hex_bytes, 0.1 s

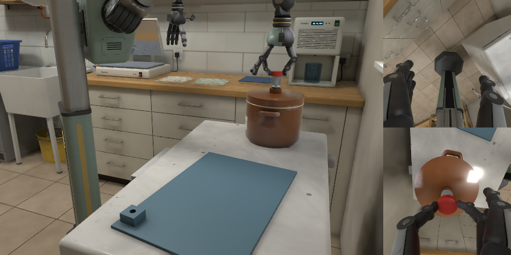R 300 160 1079, -1 100 -1, -99 -1 16, 31, tips 0 -25 144, 23 78 145, 0 24 146, -23 84 143. L -67 90 1563, 0 100 0, 44 0 -90, 126, tips 0 76 145, 23 -74 147, 0 -74 147, -23 -74 147. Base. Camera 1269, 0 32 95, 100 0 0

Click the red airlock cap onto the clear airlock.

804803825800800800DDD800800800800800800800800800800800800800800800800800800000800800800800800800800800800800800800800800800
